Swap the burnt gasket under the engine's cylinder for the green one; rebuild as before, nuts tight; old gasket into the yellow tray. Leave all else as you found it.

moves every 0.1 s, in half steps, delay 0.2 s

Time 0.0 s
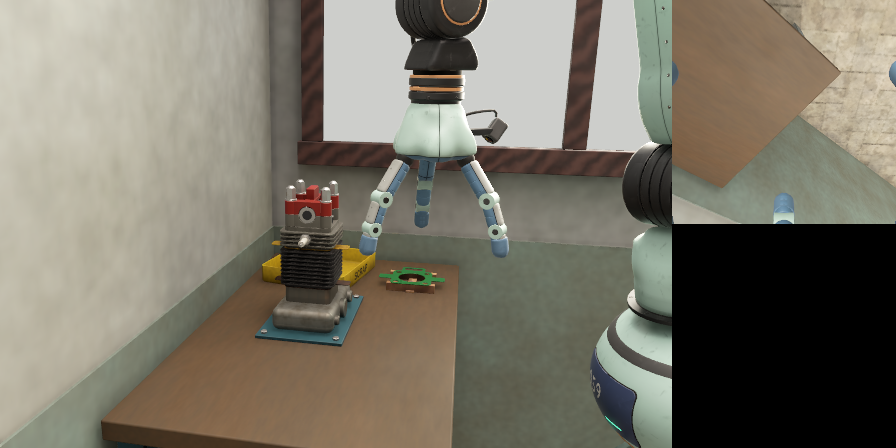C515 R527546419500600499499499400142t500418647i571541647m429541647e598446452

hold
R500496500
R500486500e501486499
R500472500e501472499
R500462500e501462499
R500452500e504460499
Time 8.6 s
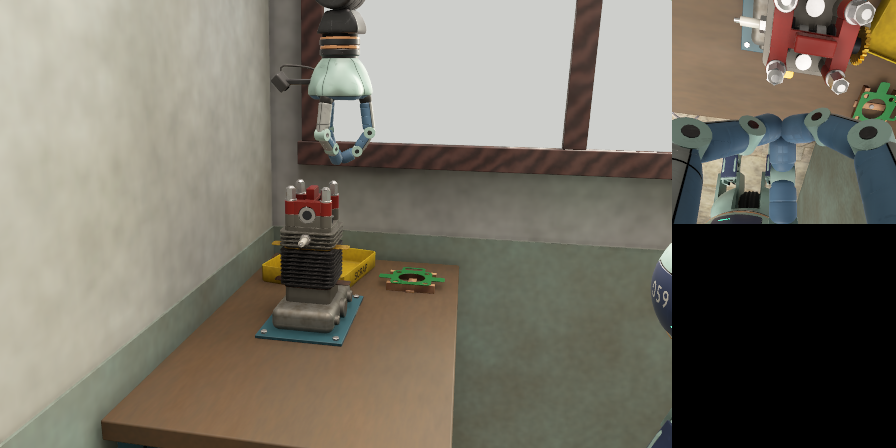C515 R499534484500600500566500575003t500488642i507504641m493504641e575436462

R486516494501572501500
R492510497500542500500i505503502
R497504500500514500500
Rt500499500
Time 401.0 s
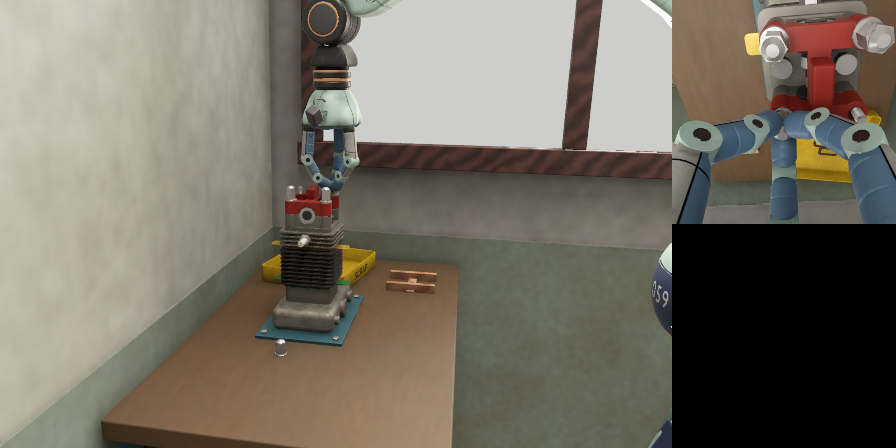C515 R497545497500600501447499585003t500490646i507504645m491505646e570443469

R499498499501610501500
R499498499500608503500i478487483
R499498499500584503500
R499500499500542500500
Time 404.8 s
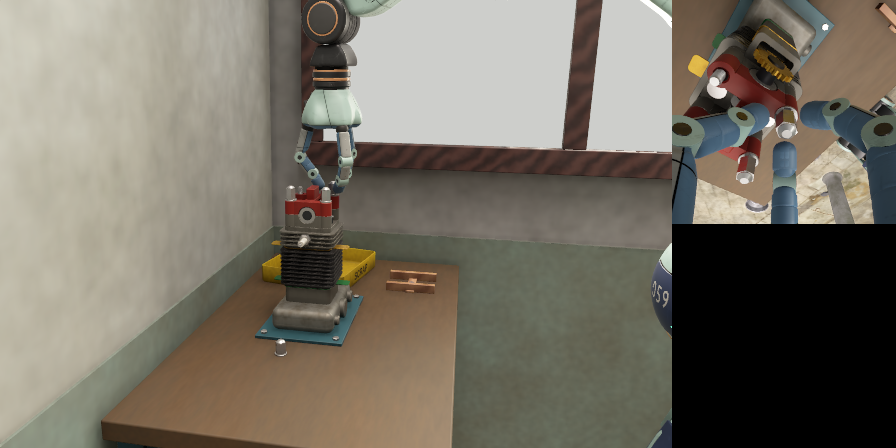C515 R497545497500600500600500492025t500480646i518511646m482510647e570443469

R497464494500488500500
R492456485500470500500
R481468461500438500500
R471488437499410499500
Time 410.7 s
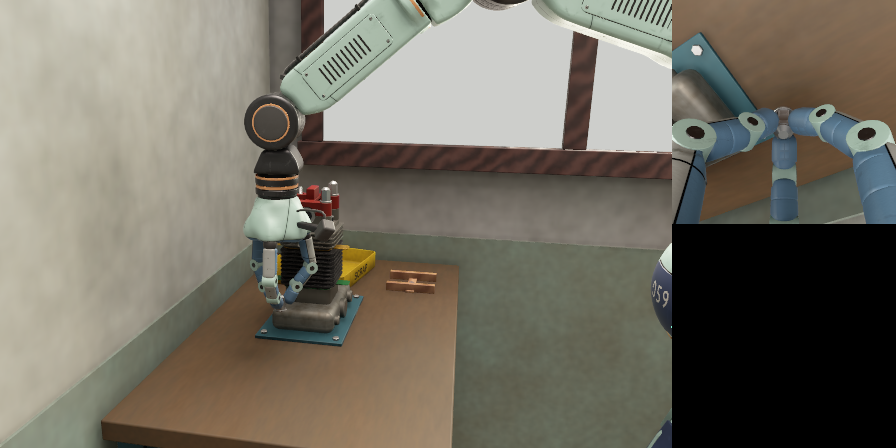C515 R479575458500600500406500466009t500487646i511506646m490506646e553465452

R500400503500448497500
R501404507500414497500
R500408518499400499500
R502414533499400499500
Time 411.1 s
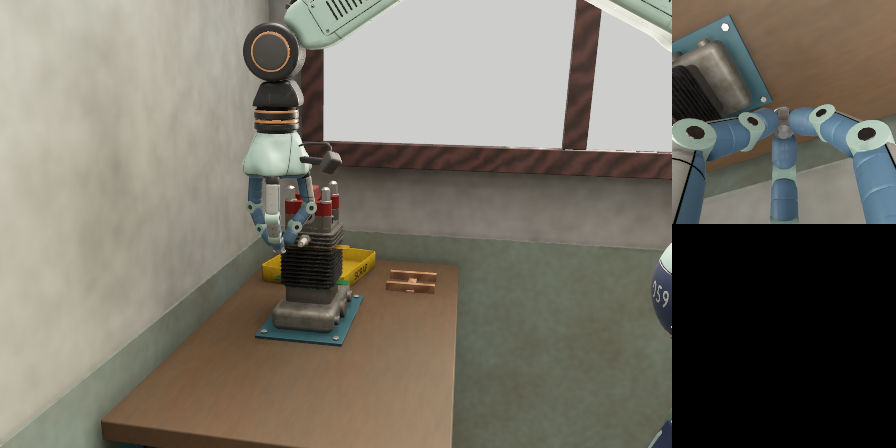C515 R479553458500600500419500441009t500487646i511506646m490506646e559454452

R507430556499400499500
R509448576499396499500
R509474586501398499500
R510490595501396499500
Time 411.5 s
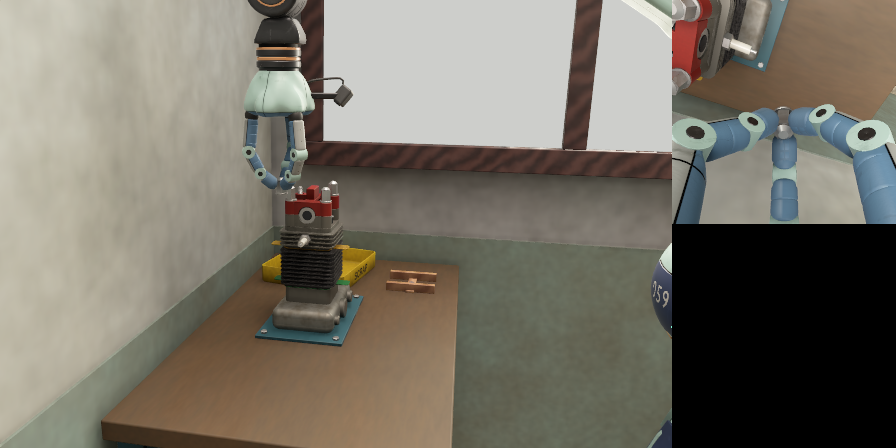C515 R480536467500600500483500401009t500487646i511506646m490506646e563448457

R510498595499398499500
R509504591499402499500
R509516576500416500500
R508526554500438500500
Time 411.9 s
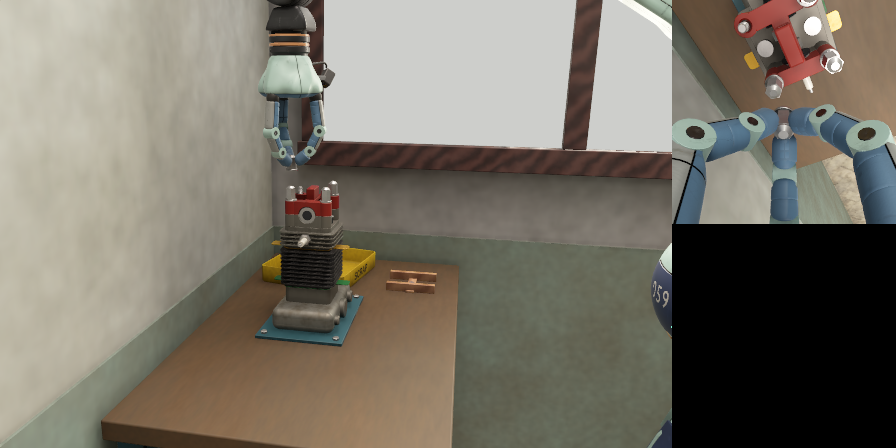C515 R482533488500600500557500418009t500487646i511506646m490506646e564451467

R505530536500466500500
R503530519
R500516506501498501500m511492493
hold
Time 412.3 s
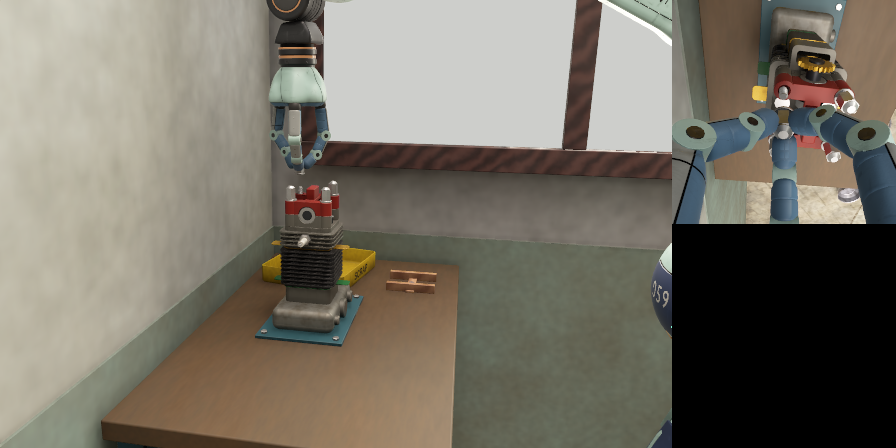C515 R484539499500600500584499445009t500487646i511506646m490506646e563454471

hold
hold
R500506500
R499512499
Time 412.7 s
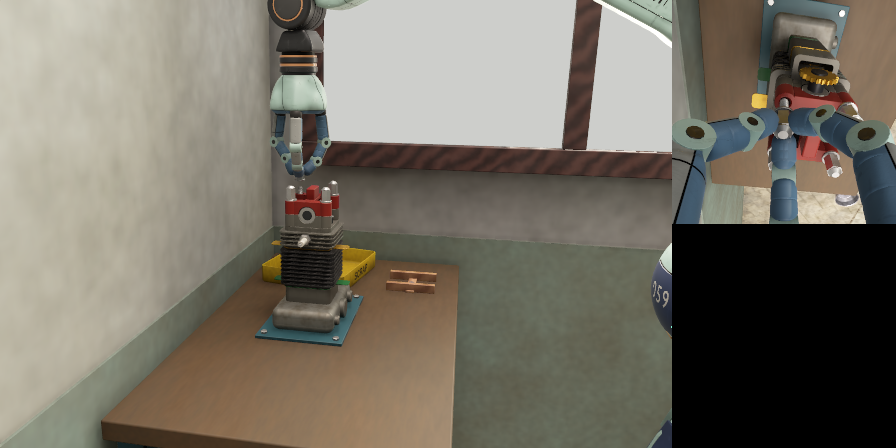C515 R484540499500600500584500446009t500487646i511506646m490506646e563454471

R499512499
R500510500
R500508500
R500508500
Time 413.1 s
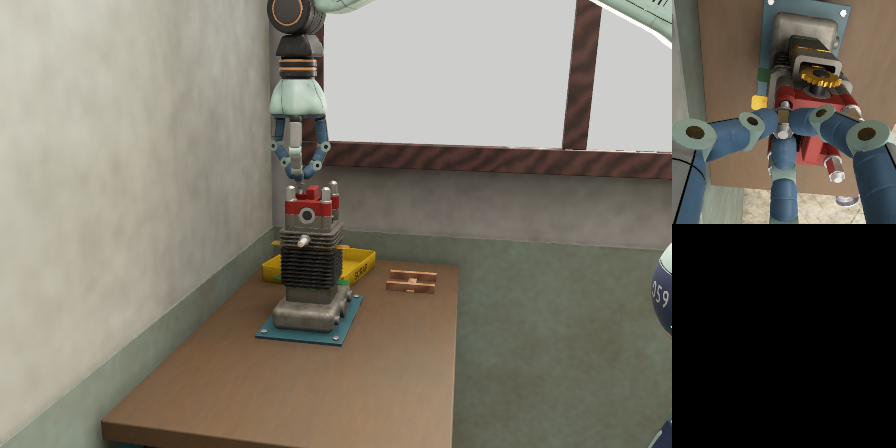C515 R484542499500600500584500446009t500487646i511506646m490506646e562455471

R501510499
R500510500
R500504500t500506497i492496496m508495495
hold
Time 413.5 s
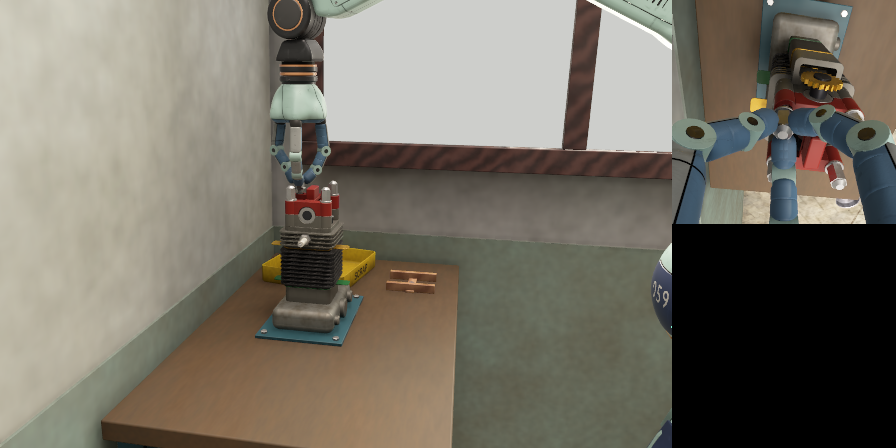C515 R484544499500600500584500445009t500487646i511506646m490506646e562455471

Rt500507497i491496495m508494495
R499500499
R499500499500504500500t500509496i488494494m510493494
R499500499500520500500t500510495i487493493m511492493
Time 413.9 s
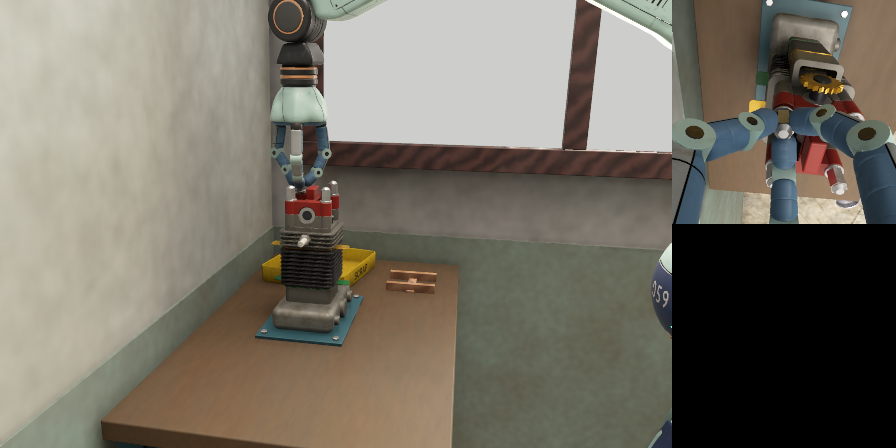C515 R484545499500600500584500445009t500487646i511506646m490506646e562455471

R499500499500542500500
R499502499500574500500
R499502499500600500500
R499502499501612501500
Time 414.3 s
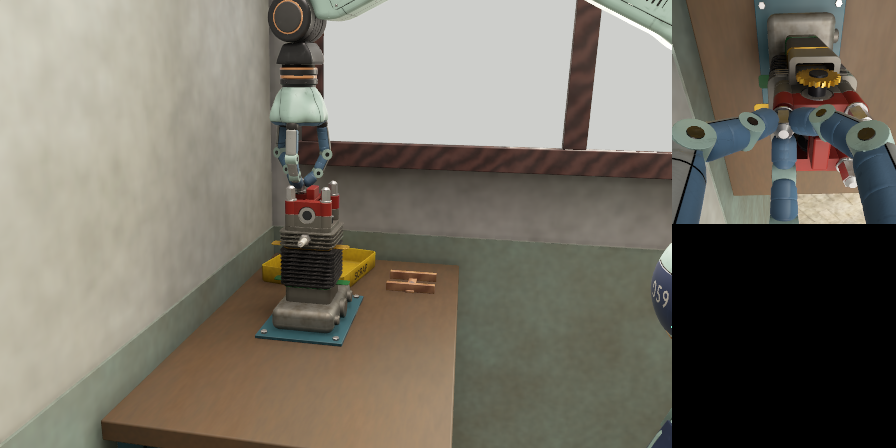C515 R484545499500600500562500421009t500487646i511506646m490506646e562456471

R499502499503616500500
R499502499500616500500
R499502499500616500500
R500502500500616500500
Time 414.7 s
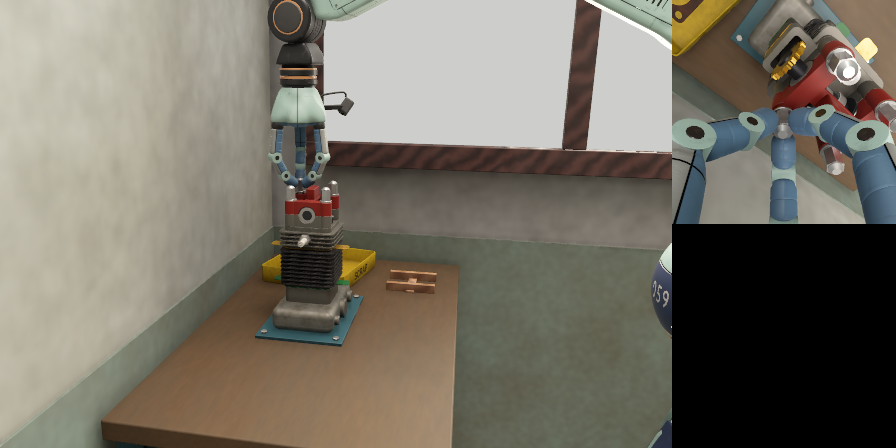C515 R484545499500600500481500402008t500487646i511505646m490505646e562456471

R499502499501616501500
R500502497501614501500
R501502499500614500500
R500502500500616500500
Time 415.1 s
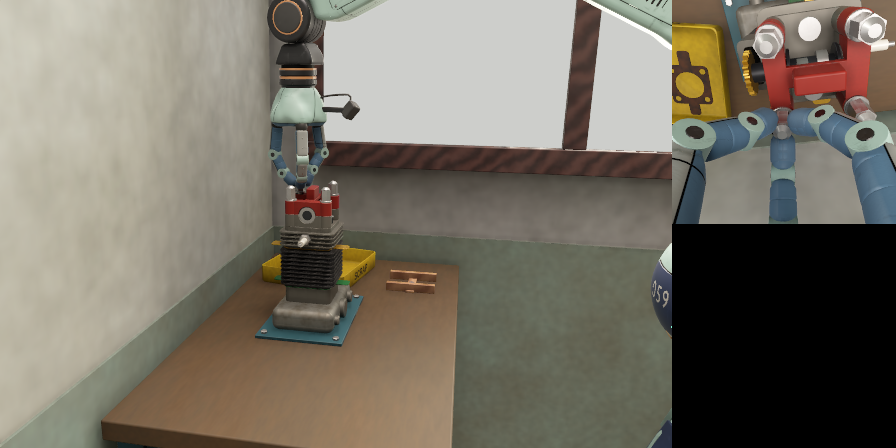C515 R484545499500600500412500452008t500487646i510506646m489505646e562455471

R500502500500616500500i490494494m513494493
R500502497501614501500
R500502497501616501500
R500502497500616500500
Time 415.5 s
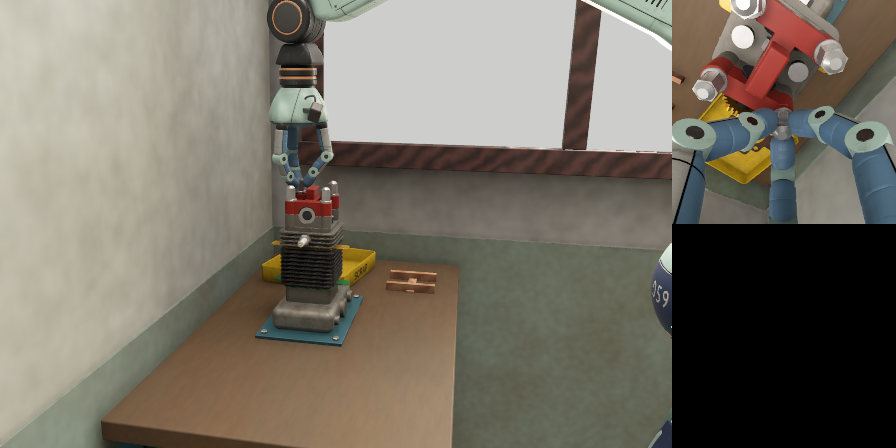C515 R484545500500600500404500526008t500487646i510506646m489505646e562456472

R500502497500616500500
R500502497501616501500i489492494
R500502497501616501500
R499502499500616500500
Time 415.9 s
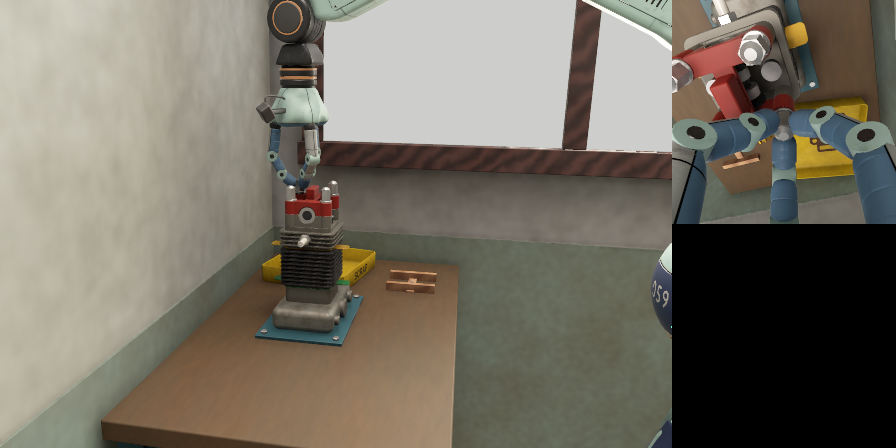C515 R484545500500600500459500591008t500488645i510507646m489507646e562456472

R499502499500614500500
R499502499501616501500t500508496i488491492m513491492
R500502497501616501500
R500502497501616501500
